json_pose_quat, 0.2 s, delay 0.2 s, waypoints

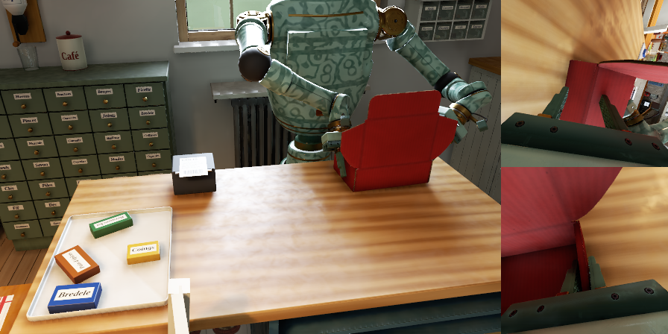R 486 -33 32, 64 0 -77, 5 -100 4, 17. L 474 213 81, 22 -72 -66, 2 -68 74, 58. Base. Camera 1484 -468 593, -88 13 -45, 16 99 -2
{"right": {"position": [0.486, -0.033, 0.032], "rotation": [0.010, 0.939, 0.033, 0.341], "gripper": 0.017}, "left": {"position": [0.474, 0.213, 0.081], "rotation": [0.399, 0.910, 0.054, 0.095], "gripper": 0.058}, "base": [0.000, 0.000, 0.000]}

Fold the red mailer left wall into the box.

{"right": {"position": [0.485, -0.033, 0.029], "rotation": [0.011, 0.938, 0.032, 0.346]}, "left": {"position": [0.474, 0.195, 0.083], "rotation": [0.347, 0.931, 0.054, 0.103], "gripper": 0.059}}
